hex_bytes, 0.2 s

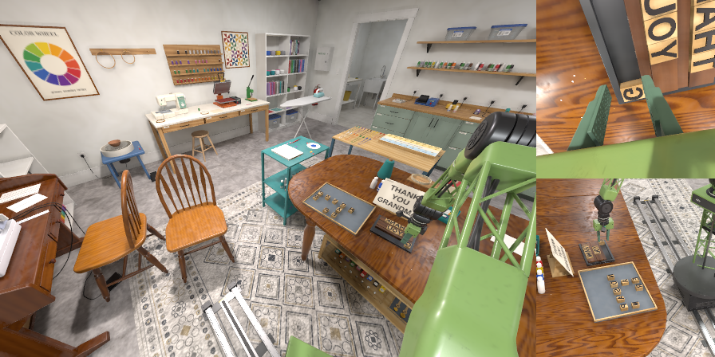R 730 830 580, 0 100 0, 70 0 71, 43. Base. Camera 879, 0 59 81, 100 0 0

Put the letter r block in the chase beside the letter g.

A457967BE7FD80281C967800800800
